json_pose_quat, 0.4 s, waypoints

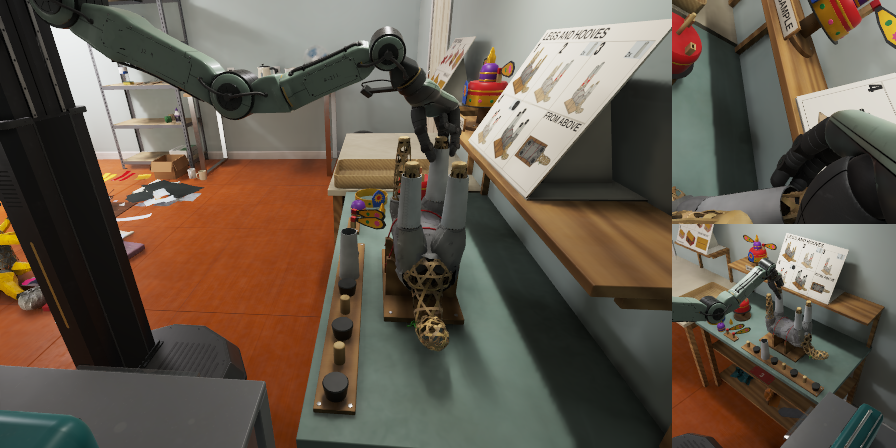R 897 17 314, 24 -24 -94, 71 71 0, 41, tips 18 25 149, 31 86 150, 9 85 150, -14 52 67. Base. Camera 759 -864 544, -12 89 -43, 99 11 -3
{"arm": {"position": [0.897, 0.017, 0.314], "rotation": [0.160, 0.377, 0.910, -0.067], "gripper": 0.041, "thumb": [0.018, 0.025, 0.149], "index": [0.031, 0.086, 0.150], "middle": [0.009, 0.085, 0.150], "ring": [-0.014, 0.052, 0.067]}, "base": [0.000, 0.000, 0.000]}

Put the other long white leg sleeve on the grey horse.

{"arm": {"position": [0.897, 0.017, 0.323], "gripper": 0.049, "thumb": [0.019, 0.022, 0.149], "index": [0.031, 0.091, 0.150], "middle": [0.008, 0.091, 0.150], "ring": [-0.014, 0.049, 0.078]}}
